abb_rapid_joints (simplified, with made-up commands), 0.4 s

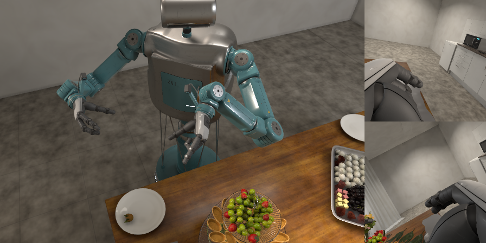R joints 46 37 -17 105 -84 50 -142, 539 -119 384, -10 97 -23, 97 15 21, 96, tips 15 -12 123, 21 106 124, 4 106 125. L joints 62 37 -36 132 18 -95 113, 561 166 386, 65 -54 -53, -69 -72 -11, 72, tips 15 12 123, 16 -106 124, 6 -43 74. Torso joints 281. Camera 1093 399 1077, -66 -27 -70, -38 92 0
T_ROB_R: MoveAbsJ [45.9,37.0,-16.6,105.1,-84.3,49.5,-141.7], v10, fine, tool0;
T_ROB_R: g_MoveTo 96.0;
T_ROB_R: Set_thumb [15.0,-12.0,123.1];
T_ROB_R: Set_index [21.2,105.6,124.3];
T_ROB_R: Set_middle [4.0,106.3,125.3];
T_ROB_L: MoveAbsJ [62.1,37.2,-36.3,131.7,18.2,-95.3,113.3], v10, fine, tool0;
T_ROB_L: g_MoveTo 71.8;
T_ROB_L: Set_thumb [15.1,12.3,123.0];
T_ROB_L: Set_index [15.5,-105.5,123.8];
T_ROB_L: Set_middle [6.2,-43.5,74.2];
Set_torso [280.5];

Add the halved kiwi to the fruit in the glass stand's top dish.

T_ROB_R: MoveAbsJ [46.6,38.9,-16.0,108.9,-84.6,48.5,-139.3], v150, fine, tool0;
T_ROB_L: MoveAbsJ [62.2,34.9,-32.6,134.9,17.3,-99.2,110.6], v150, fine, tool0;
T_ROB_L: g_MoveTo 71.4;
T_ROB_L: Set_thumb [15.1,11.9,123.1];
T_ROB_L: Set_index [15.7,-105.6,124.2];
T_ROB_L: Set_middle [6.2,-43.5,74.1];
Set_torso [237.5];
